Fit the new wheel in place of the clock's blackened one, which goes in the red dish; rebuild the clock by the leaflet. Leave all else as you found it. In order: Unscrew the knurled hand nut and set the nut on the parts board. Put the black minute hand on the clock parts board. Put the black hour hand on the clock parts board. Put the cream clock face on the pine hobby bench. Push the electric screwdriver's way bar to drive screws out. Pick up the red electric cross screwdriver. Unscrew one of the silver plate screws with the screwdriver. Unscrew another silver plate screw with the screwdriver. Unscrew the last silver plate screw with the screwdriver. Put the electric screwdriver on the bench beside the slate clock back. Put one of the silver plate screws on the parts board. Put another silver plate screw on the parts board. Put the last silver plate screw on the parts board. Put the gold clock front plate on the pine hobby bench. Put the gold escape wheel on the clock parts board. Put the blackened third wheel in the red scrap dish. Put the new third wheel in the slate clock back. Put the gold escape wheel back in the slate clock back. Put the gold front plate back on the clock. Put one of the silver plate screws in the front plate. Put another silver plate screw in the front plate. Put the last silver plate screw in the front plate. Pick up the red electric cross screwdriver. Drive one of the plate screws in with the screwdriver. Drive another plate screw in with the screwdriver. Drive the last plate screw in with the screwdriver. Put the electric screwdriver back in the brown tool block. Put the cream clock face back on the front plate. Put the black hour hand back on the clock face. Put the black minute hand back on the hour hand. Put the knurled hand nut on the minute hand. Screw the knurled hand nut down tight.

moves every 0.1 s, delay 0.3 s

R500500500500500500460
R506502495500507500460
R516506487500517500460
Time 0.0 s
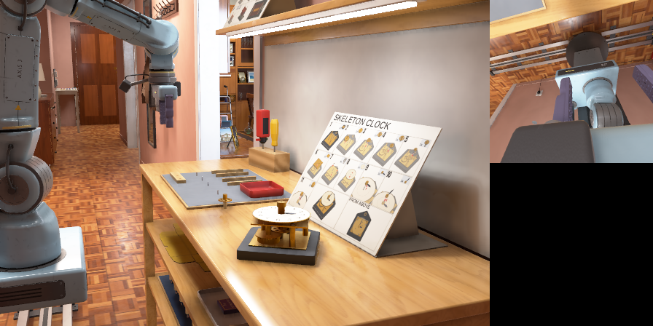C510 R448535567500600500533500406072e382461527

R524510480500531500465
R527511477500544500500
R527510476500550500500
R527510476500552500500
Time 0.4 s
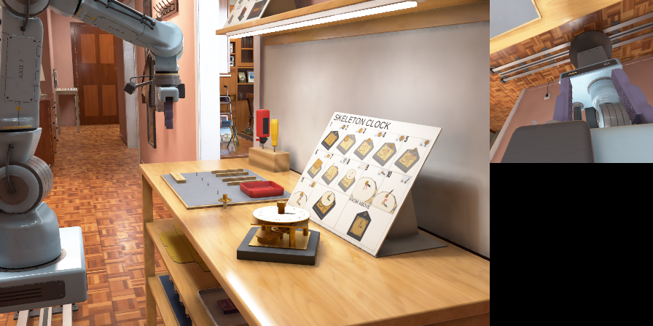C510 R453537564500600500516500401041e384461526

R527511477500553499500
R527511477500552500500
R528511476500553500500
R528510476500553500500
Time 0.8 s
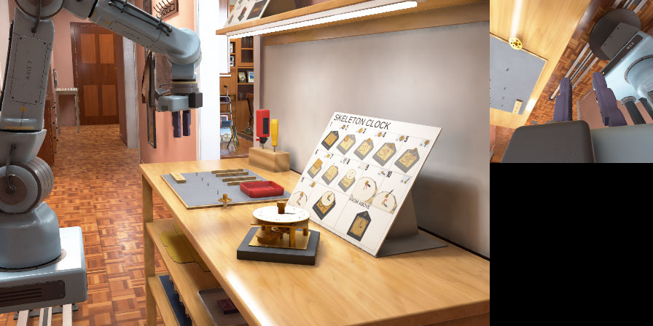C510 R464542554500600500444500417026e392462526

R527510477500552500500
R528511476500553500500
R527511477500552499500
R527511477500553499500
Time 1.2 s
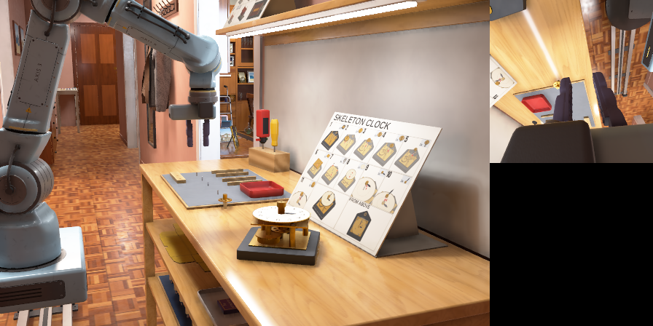C510 R476546543500600500401500483026e402464525

R527510477500552500500
R527511476500552500500
R527511476500553499500e525511499
R527510477500553499500
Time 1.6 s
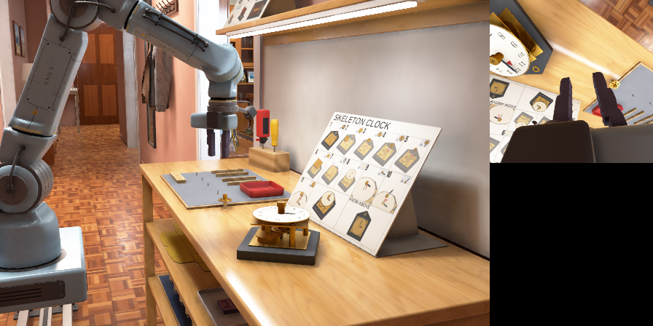C510 R488551533500600500419500559026e412468525

R527510477501553500500
R527511477500552500500
R523509480500543499500
R516507487500531499500e516511510
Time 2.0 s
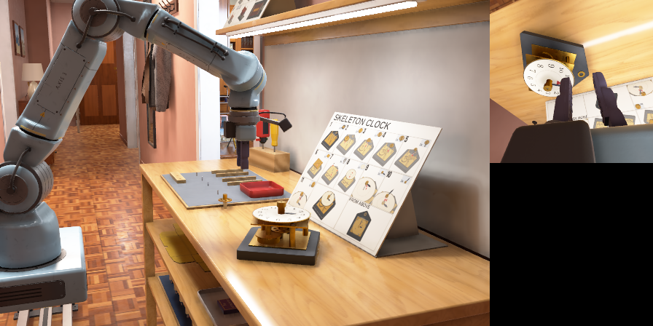C510 R500556523500600500486500599026e424473526

R511504491500522500500e514512521
R510504493500519500500e515515529
R510504492500520500500e516518532
R512504490500519499500e519521529
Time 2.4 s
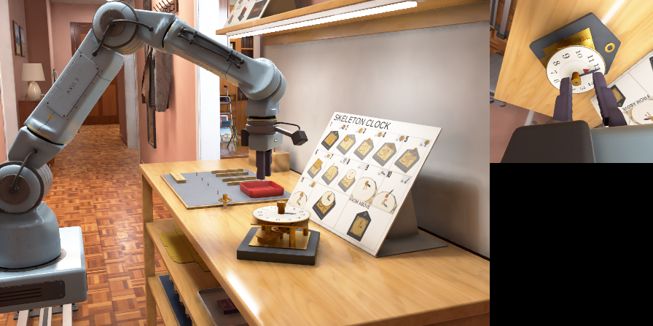C510 R509559515500600500543500590026e434479528

R517506487499519499500e524526523
R515506487499515500500e522525514
R508504493500507500500e512514506
hold
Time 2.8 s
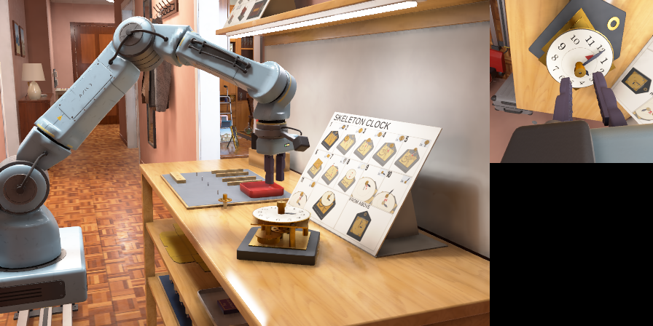C510 R514561511500600500568500574026e441487541

hold
hold
R499507501e502504506
R497515501e505510512
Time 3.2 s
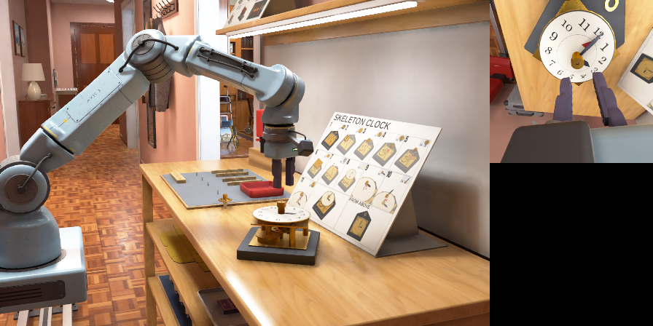C510 R517562508500600500575500566026e447493545

R498519502e507513515
R499517501e508513513
R500514501e507512510
R501511501e505510507
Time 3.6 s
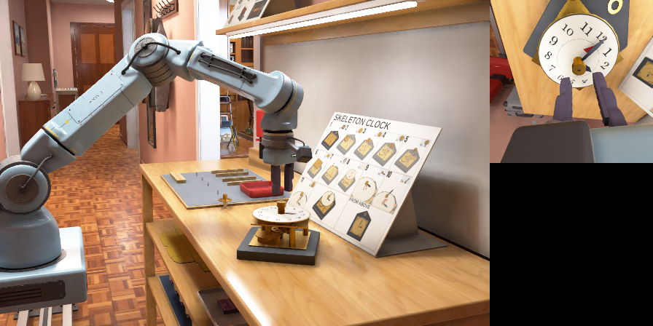C510 R517567509500600500575500566026e448495547

Re503506504
hold
hold
R500501500500500500474
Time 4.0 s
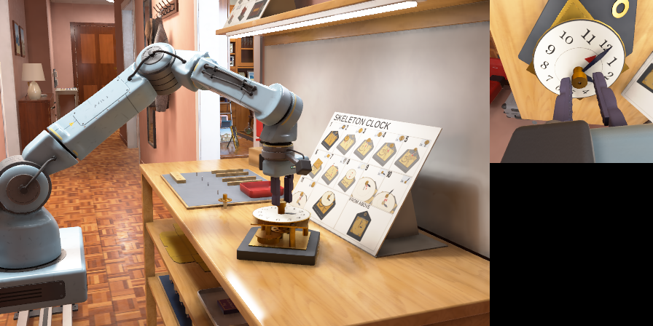C510 R517572509500600500575500566026e451500552

R501501501e502504504
R501500501e502504504
Re501502502
hold
hold
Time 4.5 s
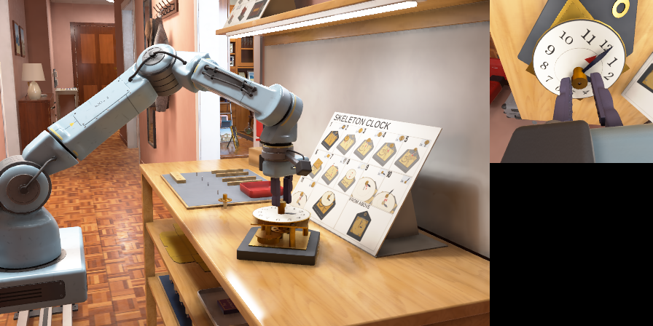C510 R517572509500600500575500566019e451501553

hold
hold
R501500500500488500500e502503502
R502500499500474500500
R503500499500459500500
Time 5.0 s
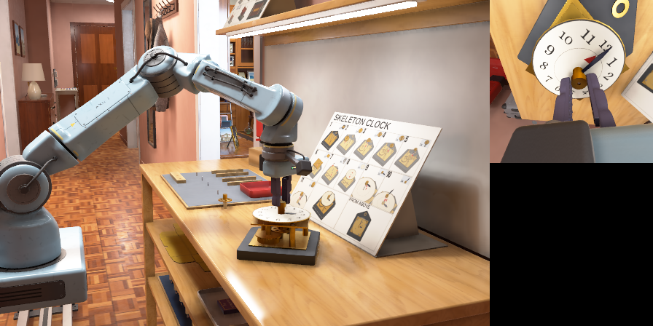C510 R517572509500600500575500566018e451502554

R504500499500448500500
R505500499500443500500
R505500500500443500500
R505500501500443500500
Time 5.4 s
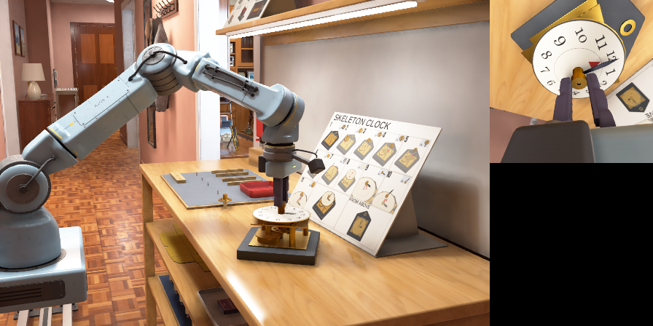C510 R518572508500600500538500593018e451501551

R505500502500442500500
R504500503500443500500
R503500504500443500500
R502500505500444500500
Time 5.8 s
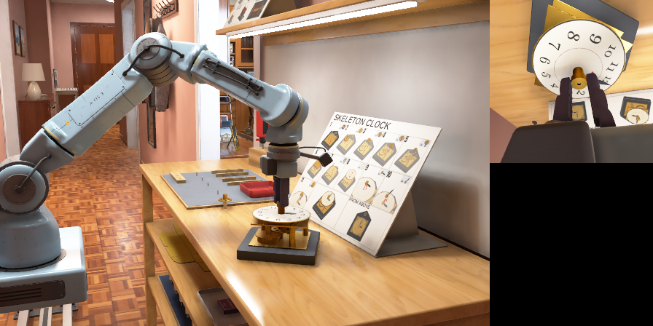C510 R520572508500600500454500589018e450495542

R501500505500443500500
R500500505500443500500
R499500505499442500500
R498500505499443500500
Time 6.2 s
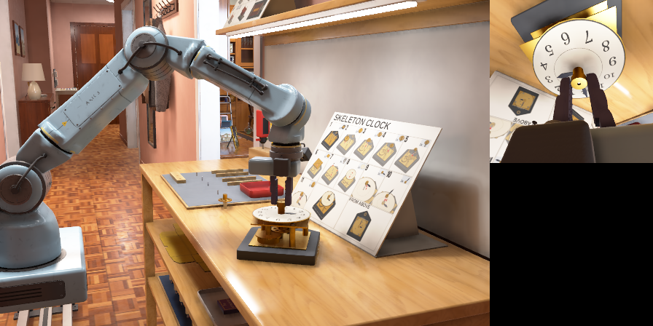C510 R521572510500600500403500524018e449492534

R497500504500442501500
R496500503500444501500
R495500502500443500500
R495500501500443500500
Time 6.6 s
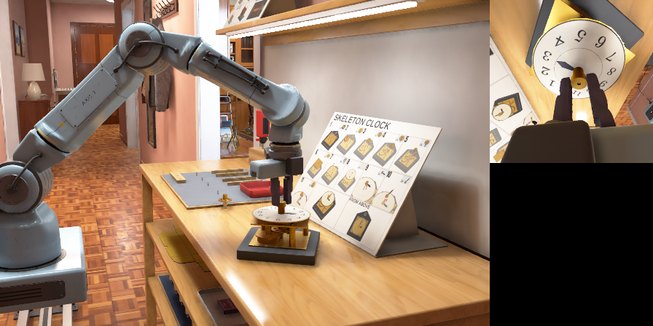C510 R521572512500600500420500440018e447490527

R494500500499444500500
R494500499499443500500
R494500498499444500500
R495500497499444501500
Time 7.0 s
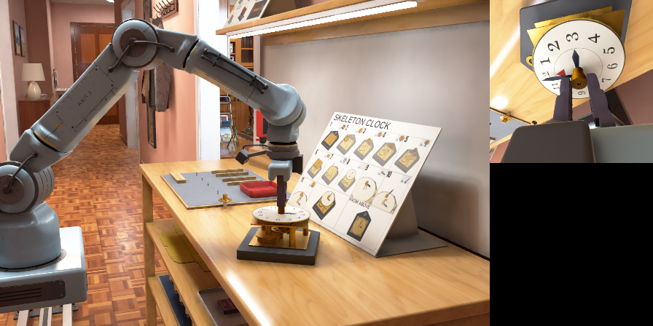C510 R519572513500600500493500400018e445488520

R495500496499446501500
R496500495500446500500
R497500494500446500500
R498500494500446500500
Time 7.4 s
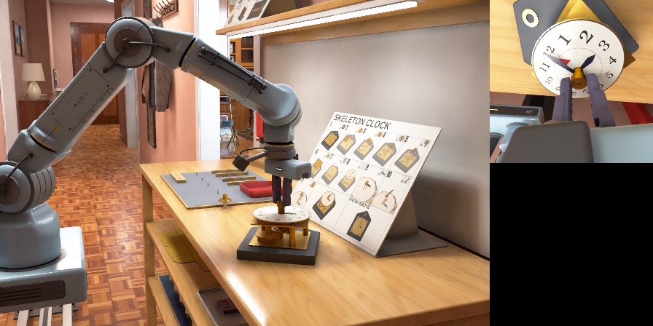C510 R517572513500600500570500429018e443487513

R499500494500446500500
R500500493500445500500
R501500494500446500500
R502500494499448500500
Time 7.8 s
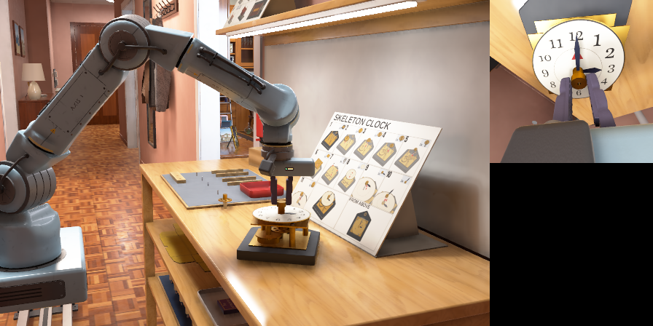C510 R517572511500600500600500503018e442487506

R503501495499448500500
R503501495500452500500e503509482
R503501496500462501500e502509482
R502500497500474500500e502508484
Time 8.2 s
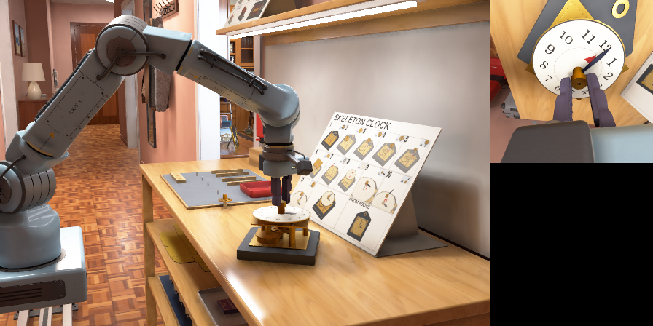C510 R517572510500600500566500575018e442489499

R501500497500488500500
hold
hold
R500500498500501500510
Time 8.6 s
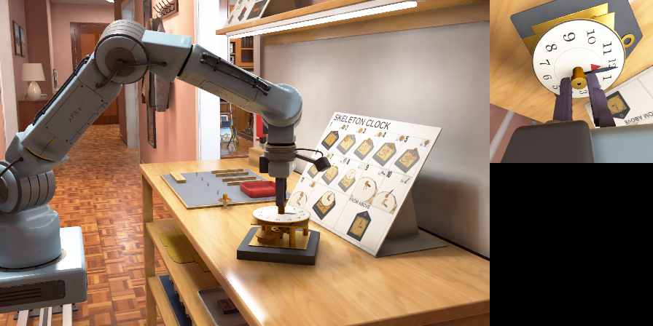C510 R518572509500600500522500598018e443492492

R500500498500501500507
hold
R500501499
R500501500500502500500
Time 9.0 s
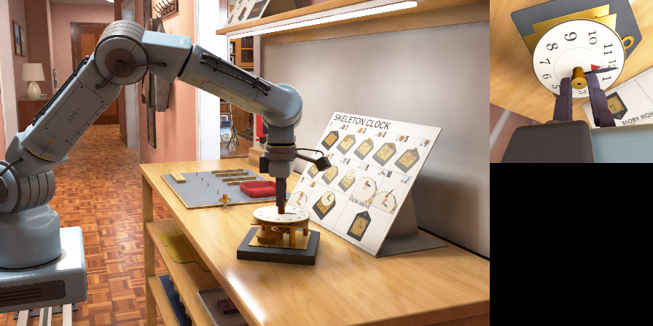C510 R518572509500600500520500598021e443492492

R499501500500512500500
R497500500500523500500
R496500500500536500500
R496500501500546500500
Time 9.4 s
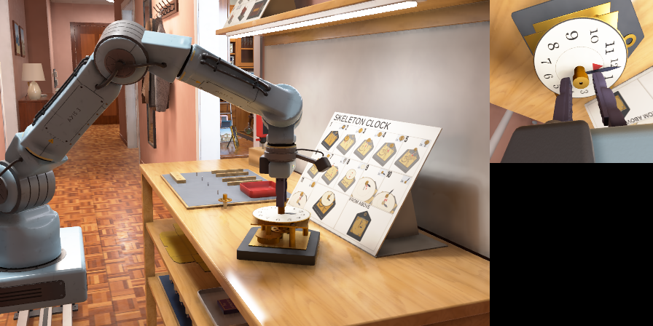C510 R518572508500600500524500597025e443492492

R496500504500551500500
R496500504500552500500
R497499505500552500500
R499499506500552500500
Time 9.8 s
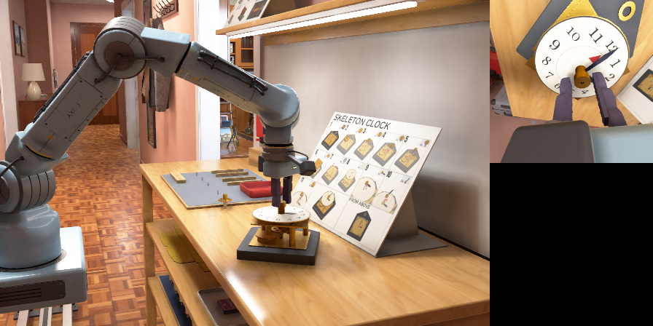C510 R517572509500600500574500567025e442490495

R500500506500552500500e500497513
R501500506500553500500
R502500505500553500500
R504500506500554500500
